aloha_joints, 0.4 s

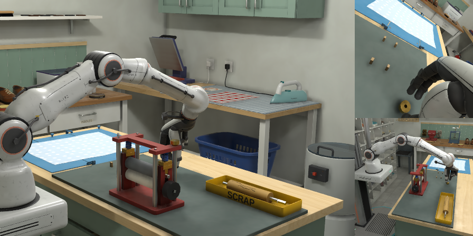R joints 0 58 57 21 72 -114, 788 132 65, 0 0 -100, 27 96 0, 42, tips 21 35 177, 34 98 178, 9 99 178, -14 57 94, -30 55 85. Torso joints 578. Base. Camera -561 -1324 660, 67 71 -21, 73 -68 1
[0.002, 1.009, 0.989, 0.369, 1.259, -1.983, 0.31, 0.021, 0.035, 0.177, 0.034, 0.098, 0.178, 0.009, 0.099, 0.178, -0.014, 0.057, 0.094, -0.030, 0.055, 0.085, 0.578, 0.000, 0.000, 0.000]

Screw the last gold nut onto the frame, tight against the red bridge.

[0.004, 1.012, 1.001, 0.385, 1.241, -1.988, 0.31, 0.021, 0.035, 0.177, 0.034, 0.098, 0.178, 0.009, 0.099, 0.178, -0.014, 0.057, 0.093, -0.030, 0.056, 0.084, 0.578, 0.000, 0.000, 0.000]
